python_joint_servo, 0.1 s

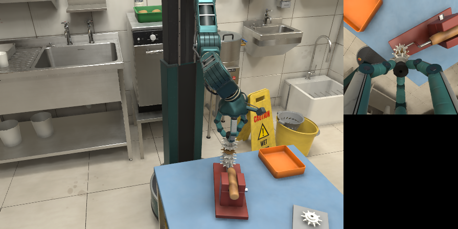R joints 23 51 45 38 -112 72, 595 -147 1030, -1 0 -100, 7 -100 0, 25, tips 0 -21 152, 18 11 152, -18 10 152. Torso joints 830. Base. Camera 1275 -640 1591, -80 33 -50, 39 92 -2
arm.servo_j([0.407, 0.882, 0.791, 0.665, -1.946, 1.257])
arm.gripper.move(0.025)
arm.move_thumb(0.000, -0.021, 0.152)
arm.move_index(0.018, 0.011, 0.152)
arm.move_middle(-0.018, 0.010, 0.152)
torso.move(0.830)
base.move(0.000, 0.000, 0.000)

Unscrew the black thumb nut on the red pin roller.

arm.servo_j([0.408, 0.880, 0.798, 0.668, -1.942, 1.273])
arm.gripper.move(0.012)
arm.move_thumb(0.000, -0.021, 0.151)
arm.move_index(0.017, 0.011, 0.152)
arm.move_middle(-0.017, 0.010, 0.152)
